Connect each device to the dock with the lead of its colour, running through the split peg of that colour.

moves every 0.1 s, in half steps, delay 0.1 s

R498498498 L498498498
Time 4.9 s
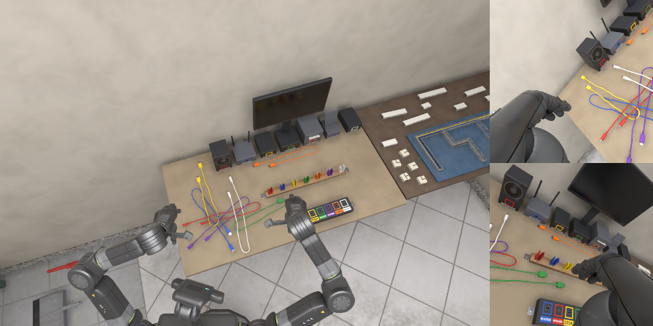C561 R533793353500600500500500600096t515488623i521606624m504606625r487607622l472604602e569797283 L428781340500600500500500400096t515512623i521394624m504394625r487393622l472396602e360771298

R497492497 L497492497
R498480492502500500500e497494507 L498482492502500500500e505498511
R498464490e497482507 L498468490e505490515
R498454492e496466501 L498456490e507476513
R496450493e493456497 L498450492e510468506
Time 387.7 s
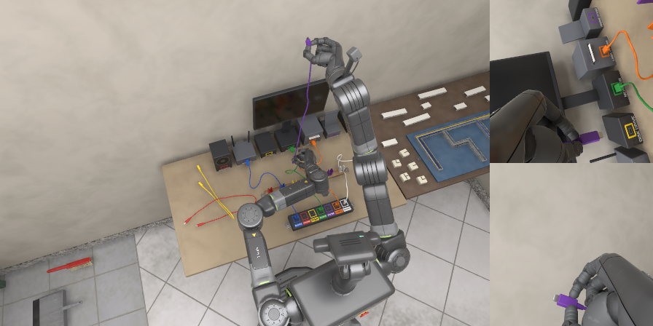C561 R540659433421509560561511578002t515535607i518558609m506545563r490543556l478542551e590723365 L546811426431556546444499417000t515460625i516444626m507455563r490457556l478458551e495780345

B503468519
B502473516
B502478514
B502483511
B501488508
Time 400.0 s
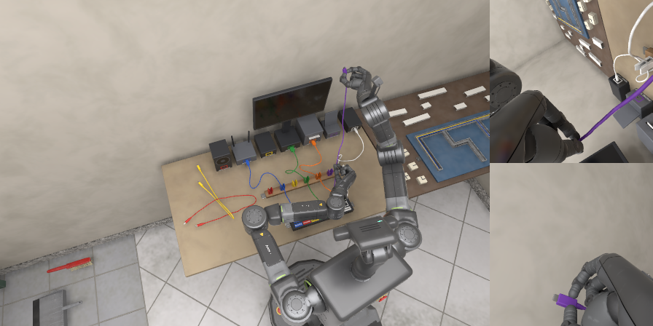C561 R582717460431520570572509569002t516534606i519558608m506545563r490543556l478542551e633773408 L588802409474523594403493475000t515460626i516446626m506456568r490460561l479461555e500790346

R497564507495504495500e520538500 L511562524460496484500m500500497r500499497l500499498
R495576507495504495500e522546499 L512576528451494480500m500500497l500499498
R495580507495504495500e520550498 L513578530448496479500r500499498l500499498
R494582510494506493500e518548496 L511580532449496481500m500499498r500499498
R493580508492506493500e519546494 L511580532449496481500l500499499
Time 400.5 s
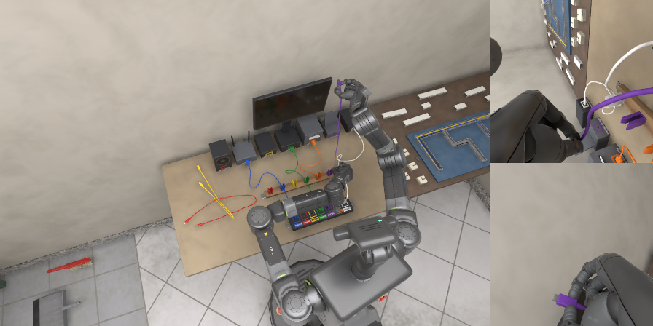C561 R581736463435526571575509565002t516534606i519558608m506545563r490543556l478542551e638784408 L591822416477562575404497473000t515460626i516446626m506456564r490459557l479460552e505794347

R495578507492504493500e517544492 L511578530449496481500r499499499
R495576507494504493500e519542492 L511578530449496481500r499498499e543506511
R497572505497504495500e519540492 L509570523462496484500e539504510
R498564500e520538489 L505562513479496490500e527516502
R498554498e520534487 L500556502491498496500e518526496
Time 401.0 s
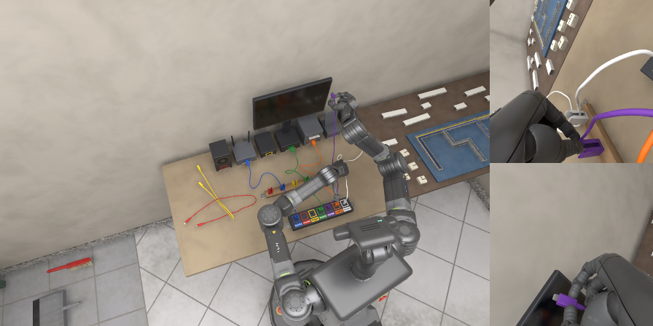C561 R581758465439533572578508562002t516534606i519558608m506545563r490543556l478542551e642795406 L594844423486590542405500470000t515460626i516446626m506455563r490457556l478459551e515797350

R497554497498500498500e520532487 L499554496e511530495
R498562500490504494500e512528491 L499540496e507524496
R495578507481508486500e499520494 L500520498e505512497
R495594513473510477500e487514497
R500606516467512472500e483516498 L500498498
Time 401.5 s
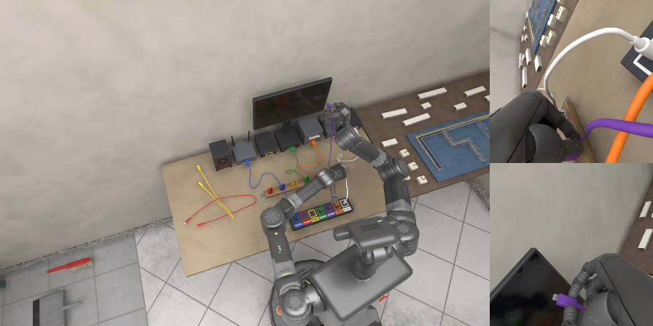C561 R580776467445544571581508558002t516534606i519558608m506545563r490543556l478542551e645803404 L594854423487591540405500469000t515460626i516446626m506455563r490457556l478459551e518803349

R514608515465512473500e489516498
R534600515468512474500e507514494
R546584514473510477500e517512492
R543564511480508482500e517508494
R528538504487506488500
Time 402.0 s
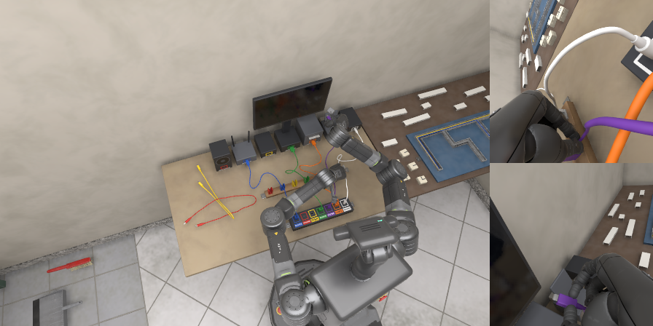C561 R588804471465573559588504548002t516534606i519558608m506545563r490543556l478542551e644807402 L594854423487591540405500469000t515460626i516446626m506455563r490457556l478459551e518803349

R510514500
R502500498
hold
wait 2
Lt502478492i504523491
Lt501485495i502515494m500501502r500501502l500500501
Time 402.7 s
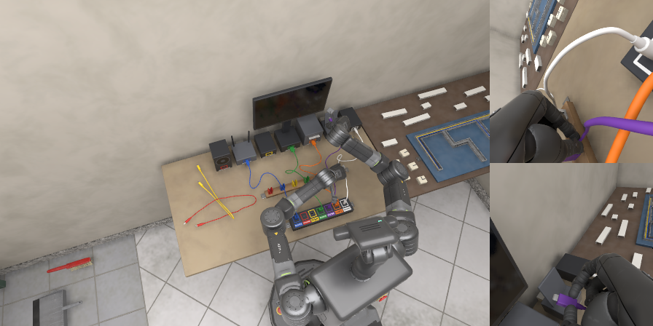C561 R591808471468576557589503546002t516534606i519558608m506545563r490543556l478542551e646807402 L594854423487591540405500469000t515460626i516446626m506455563r490457556l478459551e518803349

Lt500500498i500500498m500500506r500502506l501501503
Lt500510498i499489499m500503509l500501505
Lt500513498i499489499m500501505r500501508l500501504
Lt500513499i499488500m500500502
Lt500506500i499495500m500500502r500501503l500500502
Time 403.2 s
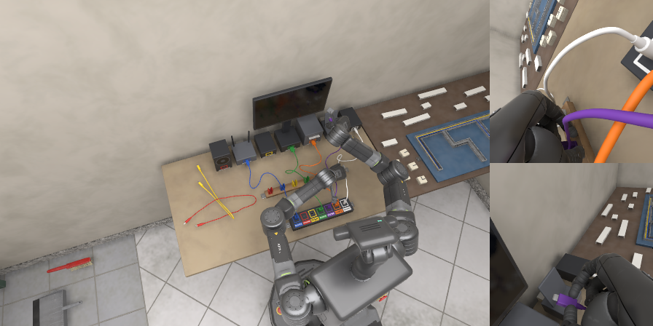C561 R591808471468576557589503546002t516534606i519558608m506545563r490543556l478542551e646807402 L595854423487591540405500469007t515469624i515437625m506457571r490459564l478460556e518803349

Lt500501500i500499500m500500502r500500501
Lm500500502
Lm500499502l501500501
L497494497
L497472497
L497446497l500501501
R501500496 L488420492
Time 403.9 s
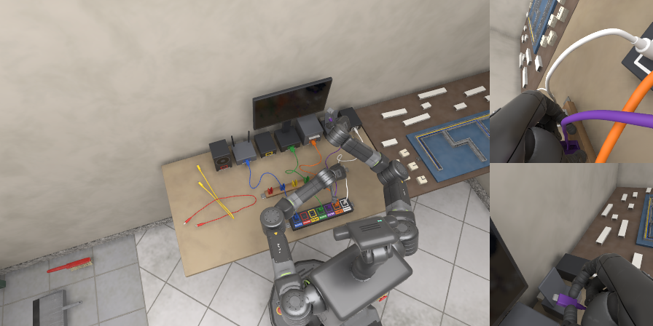C561 R591808471468576557589503546002t516534606i519558608m506545563r490543556l478542551e646807402 L594852423487591540405500469012t515472624i515434625m506456574r490460566l479460558e517802349

R505504497498500500500 L472408484
R509512496496502501500 L444416469502498500500l501500501e435450492
R513520495494504499500 L421432458502496500500e409440479
R515524495494504499500 L407444451502494502500e403446468
R518524496494504499500 L407448449500494502500e409458461
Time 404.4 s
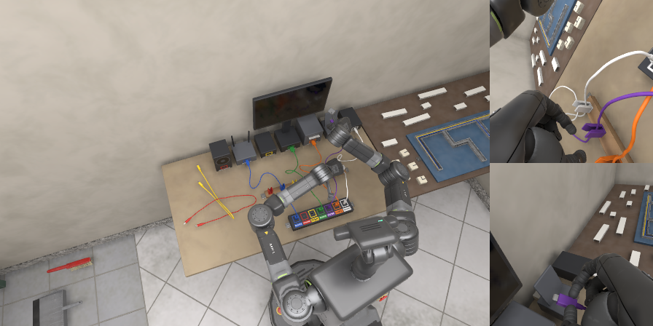C561 R593811471469577555589504545002t516534606i519558608m506545563r490543556l478542551e647808401 L584832418486590541405500468012t515472624i515434625m506456574r490460566l479461559e503790347

R520522496494504499500 L407448449500494502500
R520524496494504499500 L407448449500494502500
R520530496491504498500 L407450449502494502500
R521538495489506496500 L404452447502494502500e427490440
R523550493487508495500 L404456447502492502500e430492433
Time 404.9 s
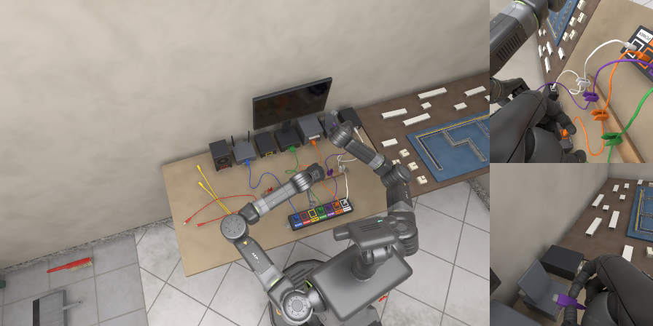C561 R598819470471581551591507541002t516534606i519558608m506545563r490543556l478542551e650811399 L559818405483589543407500463012t515472624i515434625m506456574r490460566l479461559e480781334

R525564492484510493500 L404462445503490503500e433488427
R527580492479512490500 L406468445503488503500e438486422
R530594489475516487500 L410474446505488503500e443492418
R528598490475516487500 L417480451505488503500e455494424
R527596492475516487500 L427486455505488503500e464496430
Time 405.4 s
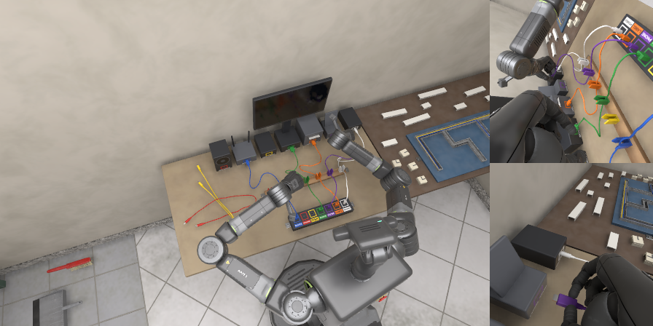C561 R606838468482591538595506530002t516534606i519558608m506545563r490543556l478542551e650815397 L534809392477587544411500455012t515472624i515434625m506456574r490460566l479461559e462779314

R521578493479512488500 L445490465503490503500
R517552492486508491500 L462494476502492502500
R509528494493504495500 L479496486
R503508497498502498500 L492498493
hold
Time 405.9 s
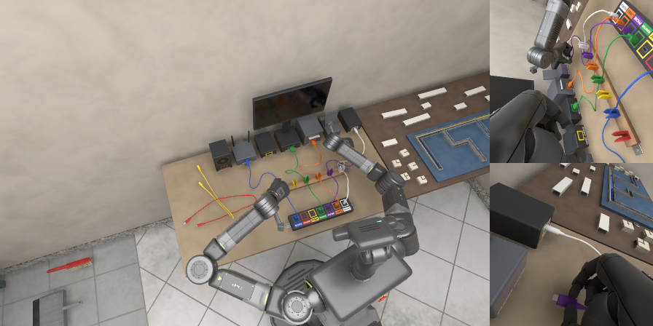C561 R611857466493597524598502520002t516534606i519558608m506545563r490543556l478542551e646820396 L520807384472585545415500448012t515472624i515434625m506456574r490460566l479461559e455779301

hold
hold
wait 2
R500496500
hold
hold
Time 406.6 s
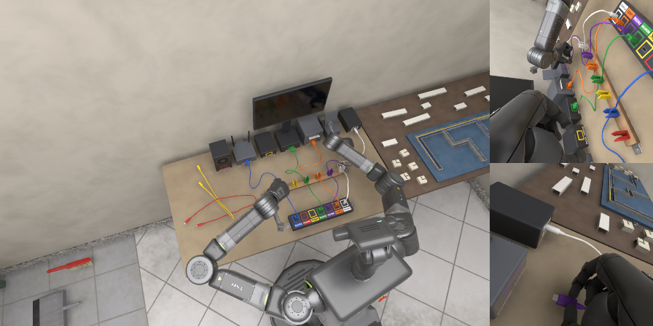C561 R611857467493597524598502520002t516534606i519558608m506545563r490543556l478542551e646820396 L520807384472585545415500448012t515472624i515434625m506456574r490460566l479461559e455778301

hold
R495496513504500501500t502512494i501488493
R490496529510500500500t503513493
R489496533508498500500
R490496529506498499500i503487492
R493496516
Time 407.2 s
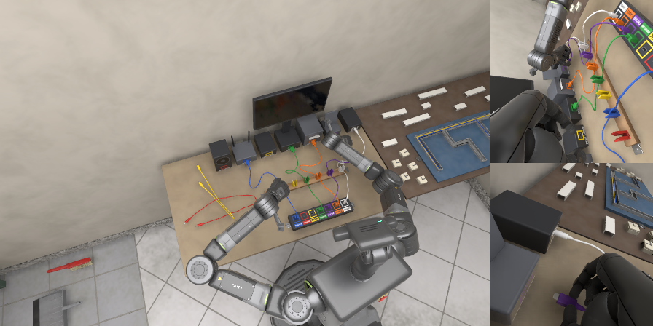C561 R610857472493596528598501521002t517534606i518558608m506545563r490543556l478542551e643819397 L520807384472585545415500448012t515472624i515434625m506456574r490460566l479461559e455778301

hold
hold
hold
hold
hold
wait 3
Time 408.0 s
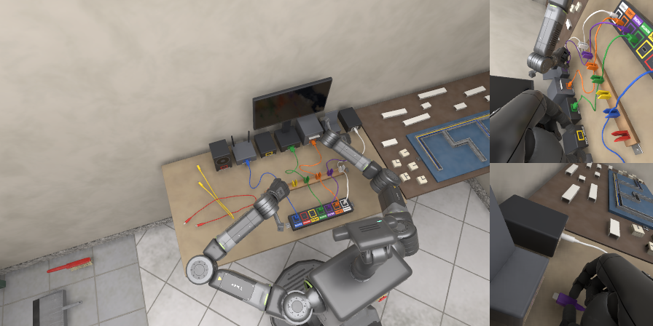C561 R609857474494595529598500521002t518534606i518558608m506545563r490543556l478542551e641818398 L520807384472585545415500448012t515472624i515434625m506456574r490460566l479461559e455778301

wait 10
R498498509498496500500
R496498519496492499500
R495496522495490497500
R494496518495492497500
R493496514498494498500
